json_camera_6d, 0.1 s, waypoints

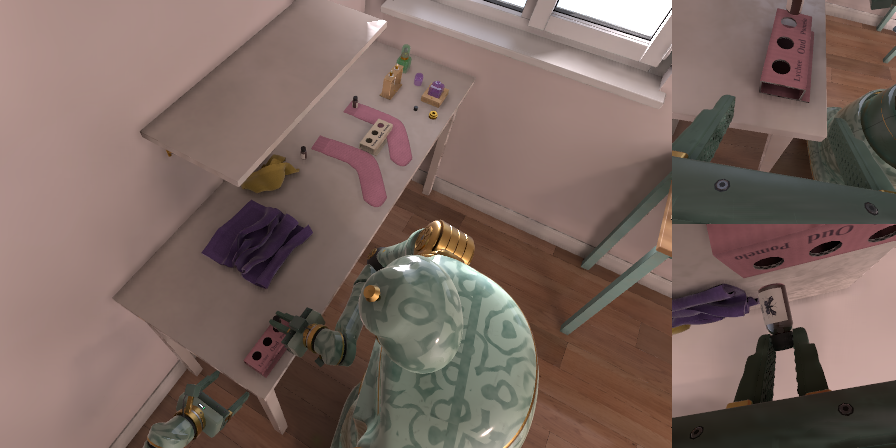R -154 252 1182, -77 -20 60, -55 69 -47, 17. L -261 399 1098, 42 -25 87, 84 47 -28, 83. Base. Camera 1226, 2 -55 -83
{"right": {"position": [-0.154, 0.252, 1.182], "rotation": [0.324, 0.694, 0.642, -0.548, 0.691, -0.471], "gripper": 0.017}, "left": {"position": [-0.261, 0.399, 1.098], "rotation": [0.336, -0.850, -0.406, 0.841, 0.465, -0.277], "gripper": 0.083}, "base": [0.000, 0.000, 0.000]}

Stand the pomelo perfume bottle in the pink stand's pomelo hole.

{"right": {"position": [-0.155, 0.257, 1.187], "rotation": [0.323, 0.695, 0.643, -0.548, 0.691, -0.471], "gripper": 0.010}, "left": {"position": [-0.260, 0.399, 1.098], "rotation": [0.334, -0.849, -0.409, 0.843, 0.463, -0.273], "gripper": 0.083}, "base": [0.000, 0.000, 0.000]}
